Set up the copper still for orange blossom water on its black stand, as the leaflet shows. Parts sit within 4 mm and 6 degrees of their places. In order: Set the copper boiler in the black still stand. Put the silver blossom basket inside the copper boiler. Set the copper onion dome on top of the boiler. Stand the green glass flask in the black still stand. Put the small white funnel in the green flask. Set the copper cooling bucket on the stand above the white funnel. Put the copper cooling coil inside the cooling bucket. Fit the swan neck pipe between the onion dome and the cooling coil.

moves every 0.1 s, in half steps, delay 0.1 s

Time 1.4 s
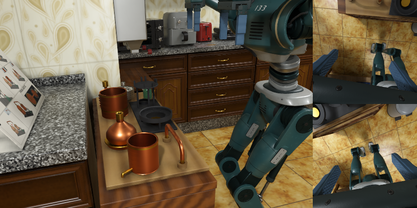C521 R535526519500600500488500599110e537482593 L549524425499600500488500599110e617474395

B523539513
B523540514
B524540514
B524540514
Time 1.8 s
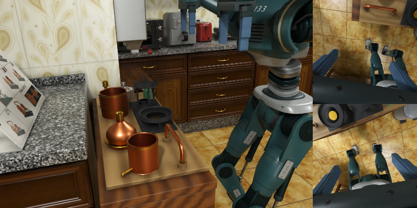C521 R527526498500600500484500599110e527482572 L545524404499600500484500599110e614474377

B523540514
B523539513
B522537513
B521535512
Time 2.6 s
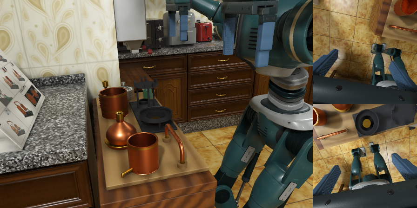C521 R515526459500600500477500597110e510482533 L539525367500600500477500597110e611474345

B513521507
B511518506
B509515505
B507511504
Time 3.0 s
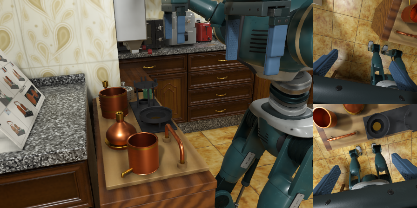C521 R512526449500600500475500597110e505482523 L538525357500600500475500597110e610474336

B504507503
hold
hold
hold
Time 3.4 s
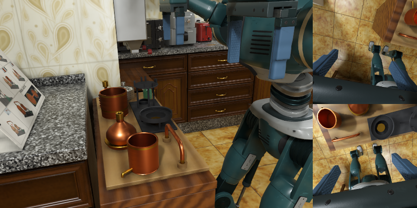C521 R512526446500600500475500597110e505482520 L538525355500600500475500597110e610474334

hold
hold
hold
hold
R483514513500500500460
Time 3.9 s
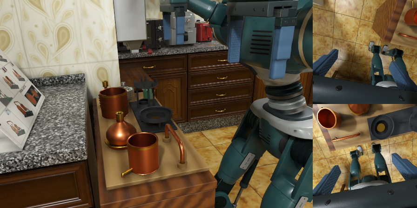C521 R512526446500600500475500597110e505482520 L538525355500600500475500597110e610474334

R465532524500500500460
R444550539500500500460
R433560547500500500460
R425566552500500500460
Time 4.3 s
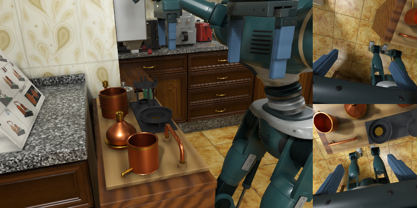C521 R502535453501600500475500597080e503490528 L538525355500600500475500597110e610474334

R424568553500500500460
R424568553502500501461e502540544
R423568555e505536541
R424566553e506534536
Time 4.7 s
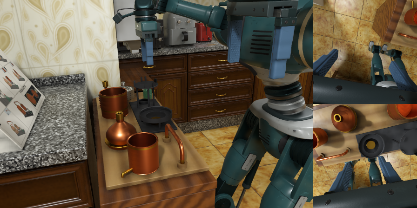C521 R486549464501600500475500597044e503499537 L538525355500600500475500597110e610474334

R424568553
R424568553
R424566553
R425564552
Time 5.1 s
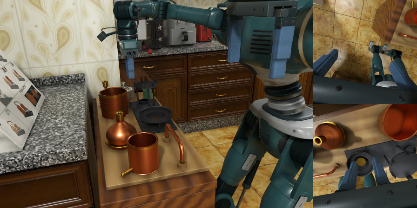C521 R470564476501600500475500597032e504507543 L538525355500600500475500597110e610474334

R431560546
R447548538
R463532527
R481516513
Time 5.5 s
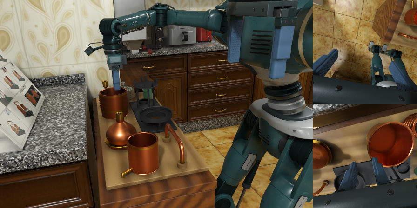C521 R459573483501600500474500597032e503512543 L538525355500600500475500597110e610474334

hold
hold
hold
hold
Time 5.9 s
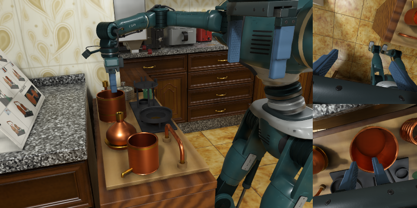C521 R457575484500600500475500597032e503512543 L538525355500600500475500597110e610474334

R497502483
R496506468499502502500
R495516459
R496526465500500500500
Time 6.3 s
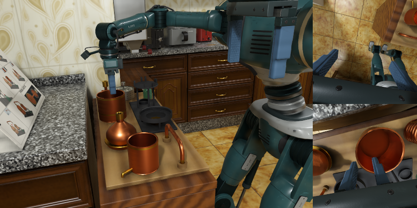C521 R457576479500600500475500597032e501513539 L538525355500600500475500597110e610474334

R497536480
R499542494
R500540500
R500532500
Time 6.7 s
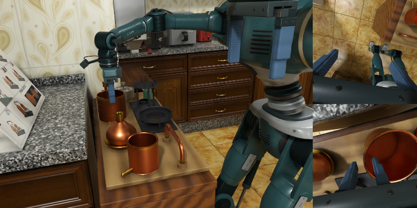C521 R456585476500600500475500597032e500517536 L538525355500600500475500597110e610474334

R500518500
hold
R500500500
hold
R500500500500500500468
hold
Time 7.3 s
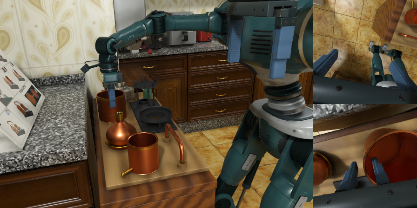C521 R457586476500600500475500597027e500518536 L538525355500600500475500597110e610474334

hold
hold
hold
hold
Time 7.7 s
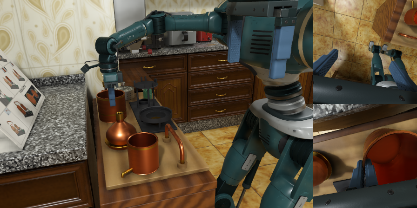C521 R457586476500600500475500597005e500518536 L538525355500600500475500597110e610474334

R500496500
R500476500500502500500
R501448498500506500500e502468501
R500416493502514501500e503454500
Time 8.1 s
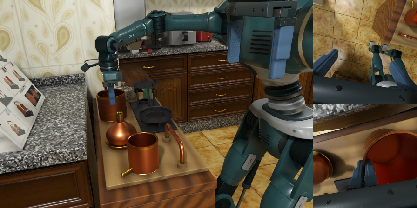C521 R457582476501600499477501597004e500515537 L538525355500600500475500597110e610474334

R506400482502522501500
R515418449502526501500
R528452419502526501500
R548482404502526501500
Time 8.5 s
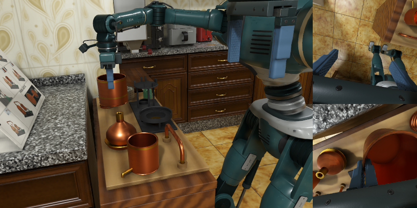C521 R460567467500600500495500600004e499508531 L538524355500600500475500597110e610474334

R567494413500524500500
R588500438500524500500
R600500462500524500500
R604502490503522500500e505486511
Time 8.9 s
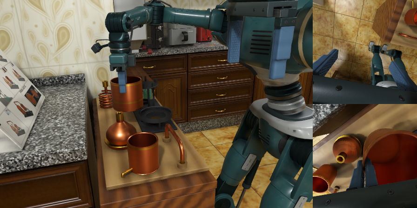C521 R477567453500600499513501599004e498507526 L538525355500600500475500597110e610474334

R599504511503520500500e508486523
R573512516501518498500
R545518513501514498500
R520512507501508498500
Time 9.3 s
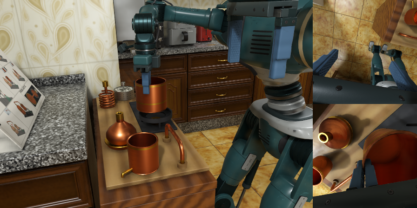C521 R492569454500600499525501597004e499506530 L538525355500600500475500597110e610474334

hold
R499498502503500500500
hold
R502500501
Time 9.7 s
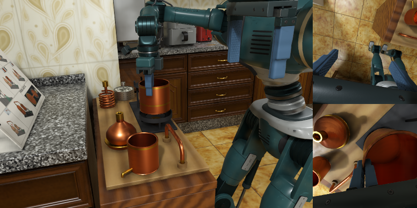C521 R493570455500600500527500596004e499506530 L538525355500600500475500597110e610474334

R502506501503500500500
R502514504
R500518503
R500518503
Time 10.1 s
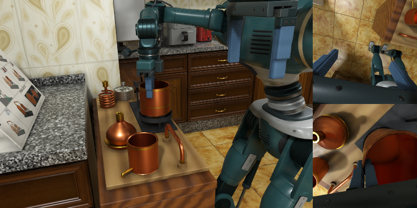C521 R493573455500600500527500596004e499508530 L538525355500600500475500597110e610474334

R502516501
R502514501
R500508500
hold
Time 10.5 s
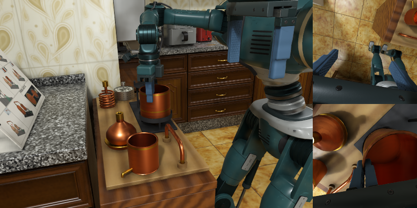C521 R493576455500600500527500596004e498509530 L538525355500600500475500597110e610474334

hold
R500500500500500500511
hold
hold
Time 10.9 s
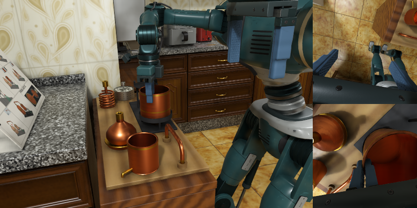C521 R493576455500600500527500596015e498509530 L538525355500600500475500597110e610474334

hold
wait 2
R502476501500500500526
R500452503500502500500
R496434509500506500500
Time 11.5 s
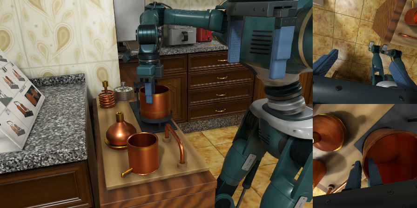C521 R493573455500600500527500596022e499507530 L538525355500600500475500597110e610474334

R493436522500510500500
R479458556500512500500e523480554
R466484590500514500500e532496578
R459500609500514500500e539512588
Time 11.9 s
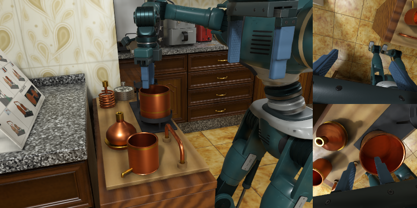C521 R489562466500600500535500594041e503504540 L538525355500600500475500597110e610474334

R458506611500514500500e544512585
R459510609501514498500
R459508606500516500500
R459508609500516500500
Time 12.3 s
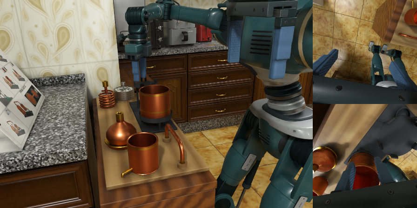C521 R480564489500600500545500589041e513507557 L538525355500600500475500597110e610474334

R458510611500516500500
R459510609500514500500
R458508608502514501500
R458508608503516500500
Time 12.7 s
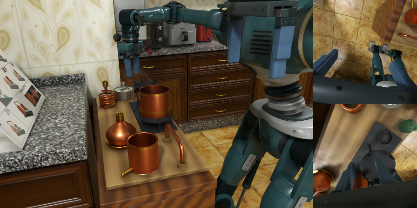C521 R473566509500600499553501585041e523511568 L538525355500600500475500597110e610474334

R459508606501516498500e529504524
R459510606500514500500e529500521
R459516606500514503500
R465534596502516501500
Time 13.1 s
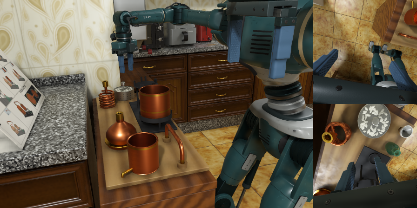C521 R463568534500600499563500578041e528512572 L538525355500600500475500597110e610475334

R469550579500518500500
R480554550500514500500
R489546525502510501500
R498528506
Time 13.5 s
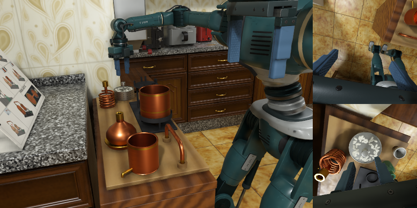C521 R458577546500600499570500571041e528515573 L538524355500600500475500597110e610474334

R500510500
hold
hold
R500520500
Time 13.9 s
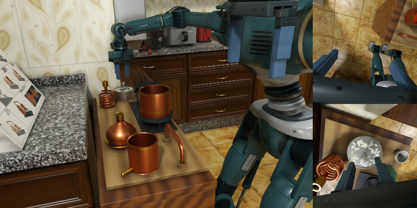C521 R458580546500600500571500570041e528515573 L538525355500600500475500597110e610474334

R500540500500502500500
R500548500
R500542500
R500524500
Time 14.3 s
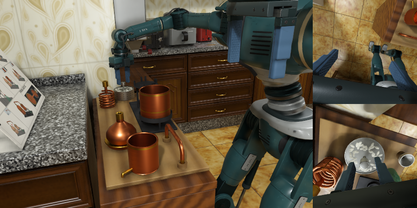C521 R458588546500600500572500570041e527517572 L538525355500600500475500597110e610474335

hold
R498500499
hold
R500500500500500500460
R500500500500500500460
R500500500500500500461
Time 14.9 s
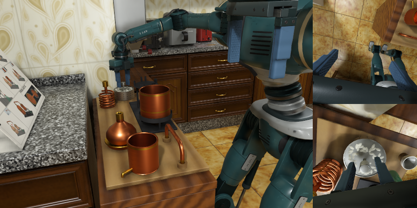C521 R458589546500600500572500570034e527518572 L538525355500600500475500597110e610474335

hold
hold
hold
R500496500
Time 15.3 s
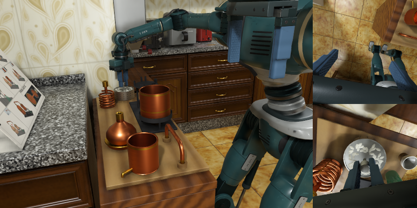C521 R458589546500600500572500570019e527518572 L538525355500600500475500597110e610474335

R500474500
R500446500
R501416498
R502396497
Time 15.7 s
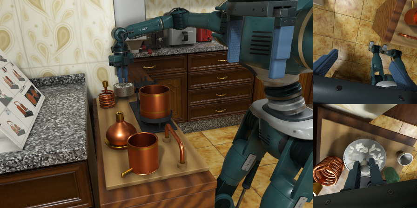C521 R458579546500600500572500570019e528516573 L538525355500600500475500597110e610474335

R505388489e504470501
R511390478
R524408451
R536430427
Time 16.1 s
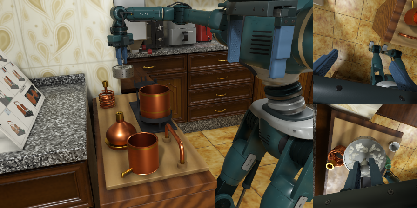C521 R462556539500600500572500570019e529510573 L538525355500600500475500597110e610474334

R545456409
R547474398
R550484395
R550486395e475478477
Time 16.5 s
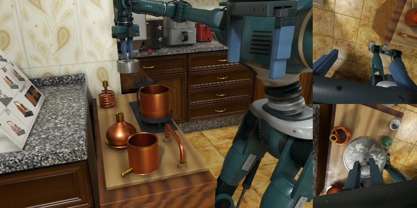C521 R472550518500600501572500570019e526508570 L538525355500600500475500597110e610474334

R551488394
R551488394
R551490394
R550488395
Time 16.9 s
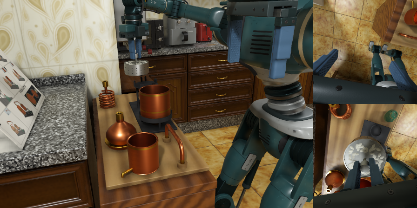C521 R481548499500600501572500570019e519503563 L538525355500600500475500597110e610474334

R550488395
R550488395e457468436
R549496400e459470430
R545506409e464476431
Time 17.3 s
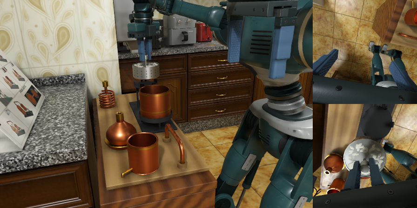C521 R492546478500600501572500570019e510498550 L538525355500600500475500597110e610474334

R531520434
R518526461
R508520486
R502508497500498500500
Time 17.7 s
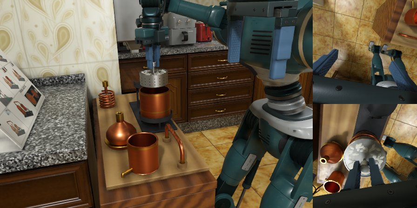C521 R497551468500600500572500570019e506497543 L538525355500600500475500597110e610474334

hold
hold
R498512499
R498530499
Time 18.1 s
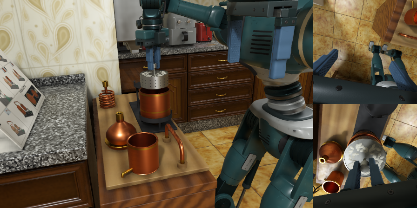C521 R496552468500600500571500570019e506497543 L538525355500600500475500597110e610474334

R500546500
R499552502
R499554502
R500554500
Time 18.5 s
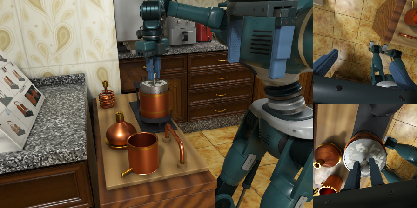C521 R496564468500600500571500570019e504502543 L538525355500600500475500597110e610474334

R500554500
R498554499
R500546500e497512498
R500538500e497512498
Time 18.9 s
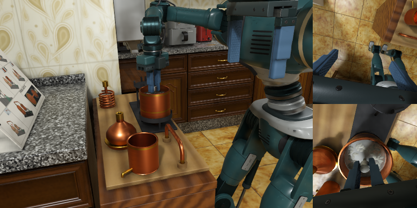C521 R496574468500600500571500570019e503507542 L538525355500600500475500597110e610474334

R500528500e497514498
R500522500e497512498
R500512500e500502500
R500504500
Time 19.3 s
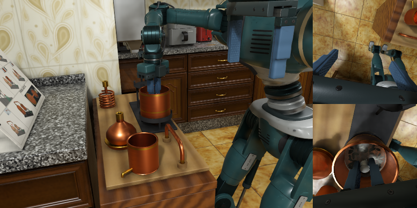C521 R496578468500600500571500570019e503509542 L538525355500600500475500597110e610474334

hold
hold
R500502500500500500513
R500500500
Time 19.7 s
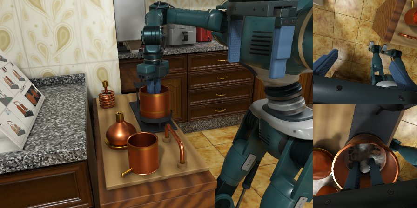C521 R496578468500600500571500570026e503509542 L538525355500600500475500597110e610474335

hold
hold
hold
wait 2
R500480500500500500514
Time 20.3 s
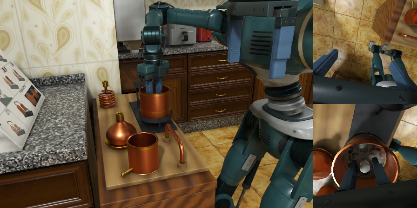C521 R496578468500600500571500570032e503509542 L538525355500600500475500597110e610474335

R500458500
R500440500
R498438496
R479450475
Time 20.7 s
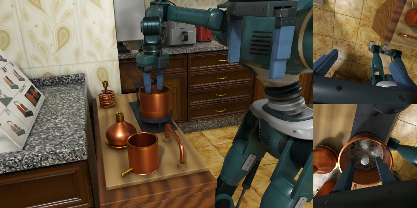C521 R496568468500600500571500570046e504505542 L538525355500600500475500597110e610474335

R457468451
R441488432
R432504423
R431512422e475506412
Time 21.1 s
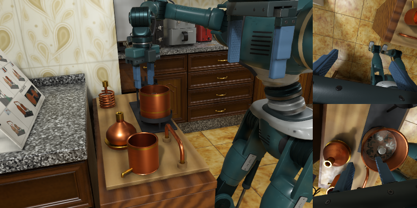C521 R483564453501600500571499570046e499504529 L538525355500600500475500597110e610474335

R431516425e481506411
R436524428
R443532436
R460536456
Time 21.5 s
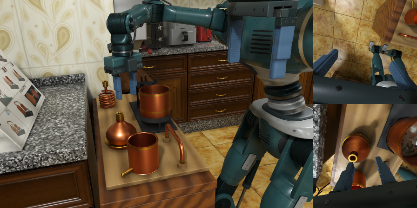C521 R471569439501600500571499570046e496506511 L538525355500600500475500597110e610474334

R477534478
R490522493
hold
hold
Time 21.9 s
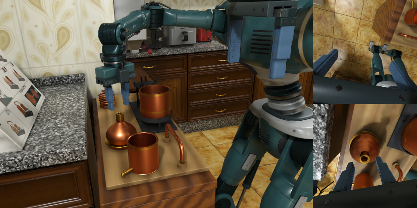C521 R469573437500600500571500570046e495509507 L538525355500600500475500597110e610474334

R500502500
hold
hold
R500520500
R500540500
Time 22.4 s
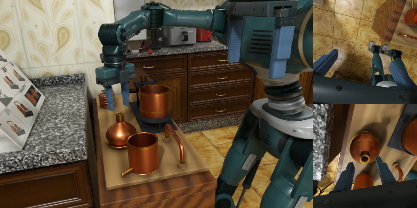C521 R469573437500600500571500570046e495510507 L538525355500600500475500597110e610474334

R500548500
R500540500
R500524500
R500508500
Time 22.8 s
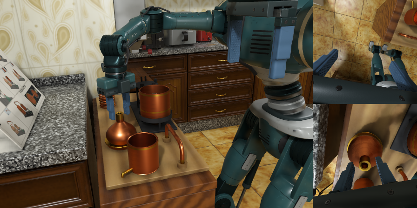C521 R469583437500600500571500570046e495514506 L538525355500600500475500597110e610474334

hold
hold
R500500500500502500460
R500500500500502500460
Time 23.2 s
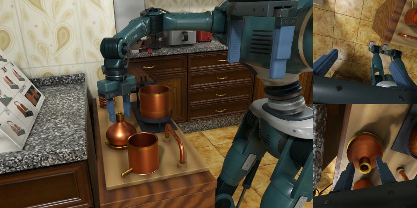C521 R469583437500600500572500570035e495514506 L538525355500600500475500597110e610474334

R500500500500500500460
hold
hold
hold
